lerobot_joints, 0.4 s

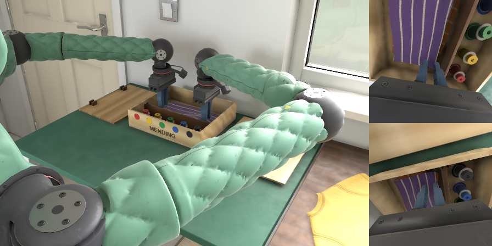R joints 97 27 -99 89 -85 85 -29, 848 -49 56, 0 0 -100, -100 0 0, 16. L joints 94 37 -95 92 93 -86 -35, 850 143 56, 0 0 -100, -100 0 0, 16. Torso joints 491. Base. Camera -142 -595 671, 73 47 -50, 54 -84 0
{"right_j1.pos": 96.7, "right_j2.pos": 27.4, "right_j3.pos": -98.6, "right_j4.pos": 89.0, "right_j5.pos": -84.7, "right_j6.pos": 84.6, "right_j7.pos": -29.2, "right_grip.pos": 15, "left_j1.pos": 94.4, "left_j2.pos": 36.9, "left_j3.pos": -95.4, "left_j4.pos": 92.2, "left_j5.pos": 93.2, "left_j6.pos": -86.2, "left_j7.pos": -35.0, "left_grip.pos": 15, "t1.pos": 491.5, "forward.pos": 0.0, "left.pos": 0.0, "turn_left.pos": 0.0}

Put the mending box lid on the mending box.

{"right_j1.pos": 98.2, "right_j2.pos": 27.5, "right_j3.pos": -97.6, "right_j4.pos": 89.0, "right_j5.pos": -83.4, "right_j6.pos": 86.4, "right_j7.pos": -29.3, "right_grip.pos": 19, "left_j1.pos": 95.7, "left_j2.pos": 36.9, "left_j3.pos": -94.2, "left_j4.pos": 92.0, "left_j5.pos": 94.4, "left_j6.pos": -88.2, "left_j7.pos": -35.1, "left_grip.pos": 19, "t1.pos": 491.5, "forward.pos": 0.1, "left.pos": -0.1, "turn_left.pos": 0.0}
